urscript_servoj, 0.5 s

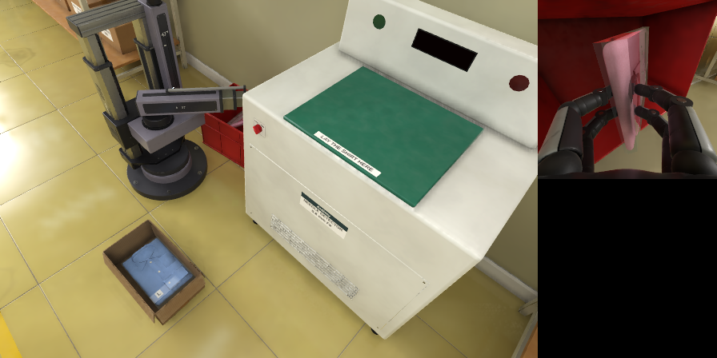R joints -52 47 54 31 -105 -126, 269 484 344, -55 10 -83, -83 -8 55, 21, tips 18 -20 144, 18 17 144, -18 18 145, -18 -19 144. Torso joints 217. Camera 1370 -555 1611, -43 46 -78, 70 71 4
servoj([-0.9138, 0.047, 0.054, 0.5416, -1.8353, -2.2008])
rq_move(212)
set_thumb([0.018, -0.020, 0.144])
set_index([0.018, 0.017, 0.144])
set_middle([-0.018, 0.018, 0.145])
set_ring([-0.018, -0.019, 0.144])
set_torso([0.217])

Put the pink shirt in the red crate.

servoj([-0.9067, 0.049, 0.055, 0.5628, -1.8490, -2.2005])
rq_move(242)
set_thumb([0.018, -0.005, 0.138])
set_index([0.017, -0.009, 0.130])
set_middle([-0.019, -0.012, 0.126])
set_ring([-0.019, 0.010, 0.131])
set_torso([0.159])
